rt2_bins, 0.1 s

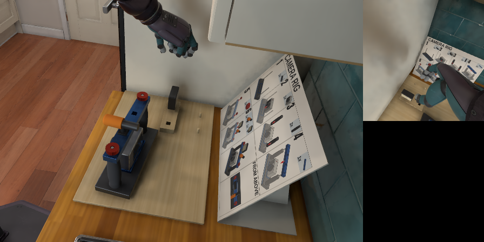R 544 397 256, -7 34 -94, 96 26 2, 44, tips 15 17 125, 24 76 126, 6 76 126, -10 40 66, -21 39 59. Camera 753 -267 643, -18 72 -68, 94 33 10

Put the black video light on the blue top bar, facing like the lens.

0 128 130 115 128 129 127 138 128 128 128 128 128 128 128 128 128 128 128 128 128 128 128
